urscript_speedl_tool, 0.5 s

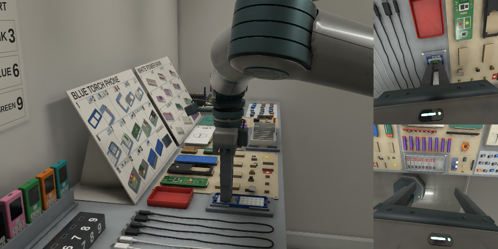R 355 179 1390, 0 100 0, 31 0 95, 128. L 86 388 835, 0 100 0, 22 0 98, 14. Base. Camera 412, 0 26 97, 100 1 0

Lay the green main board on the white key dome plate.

speedl(in_tool([0.000, 0.000, 0.000, 0.00, 0.00, 0.00]), a=5) # right
rq_move(0) # right
speedl(in_tool([0.033, 0.025, -0.051, 0.00, 0.00, 0.00]), a=5) # left
rq_move(148) # left
set_base([0.000, 0.000, 0.000])
